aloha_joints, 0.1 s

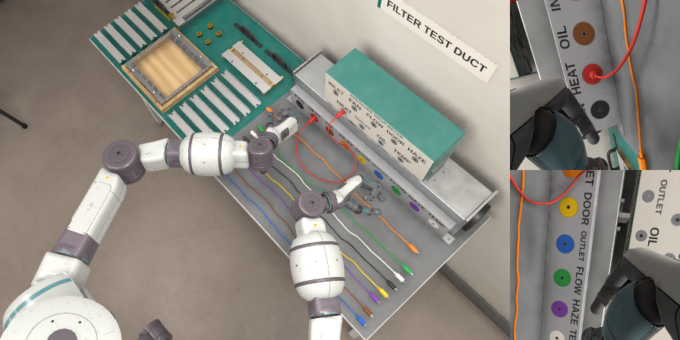R joints 122 28 -85 84 17 -79 14, 1010 -177 144, 41 -78 -48, 90 44 6, 10, tips 21 37 153, 23 80 155, 9 54 93. L joints 118 36 -85 80 15 -72 9, 1027 307 86, 35 83 -43, -91 41 4, 10, tips 21 -36 153, 23 -79 154, 9 -54 93. Torso joints 269. Base. Camera 546 -370 1479, 18 37 -91, 75 -65 -12
[2.067, 0.622, -1.491, 1.402, 0.266, -1.258, 0.149, 0.08, 0.021, -0.036, 0.153, 0.023, -0.079, 0.154, 0.009, -0.054, 0.093, 2.129, 0.495, -1.475, 1.464, 0.290, -1.386, 0.245, 0.08, 0.021, 0.037, 0.153, 0.023, 0.080, 0.155, 0.009, 0.054, 0.093, 0.269, 0.000, 0.000, 0.000]

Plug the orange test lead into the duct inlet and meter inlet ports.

[2.056, 0.576, -1.479, 1.330, 0.227, -1.353, 0.241, 0.09, 0.021, -0.037, 0.153, 0.023, -0.079, 0.154, 0.009, -0.054, 0.092, 2.114, 0.475, -1.485, 1.367, 0.263, -1.469, 0.304, 0.09, 0.021, 0.037, 0.153, 0.023, 0.080, 0.155, 0.009, 0.054, 0.093, 0.268, 0.000, 0.000, 0.000]
